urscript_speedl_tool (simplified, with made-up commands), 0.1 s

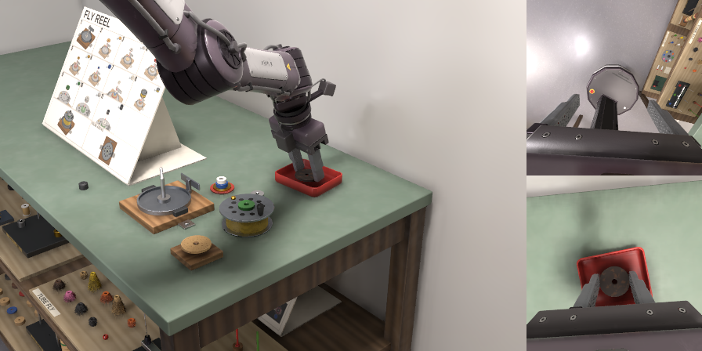R 80 594 1193, 23 95 19, 64 0 -77, 47. L -658 432 772, 0 100 0, 64 0 77, 110. Base. Camera 623, -1 45 89, 100 2 0

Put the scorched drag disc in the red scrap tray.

right: speedl(in_tool([-0.012, 0.002, 0.031, 0.00, 0.00, 0.00]), a=5)
right: rq_move(179)
left: speedl(in_tool([0.000, 0.000, 0.000, 0.00, 0.00, 0.00]), a=5)
left: rq_move(0)
set_base([0.000, 0.000, 0.00])
